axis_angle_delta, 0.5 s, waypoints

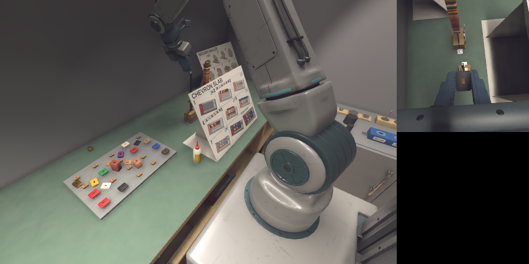R 597 -307 297, -1 -53 -85, -100 1 0, 22. Base. Camera 82 300 562, 46 -63 -62, -80 -60 1

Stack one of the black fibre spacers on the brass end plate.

position: -0.1 -2.8 -1.1; rotation: -0.92 -0.03 0.39 0.2; gripper: 1.2
base: 0.0 0.0 0.0
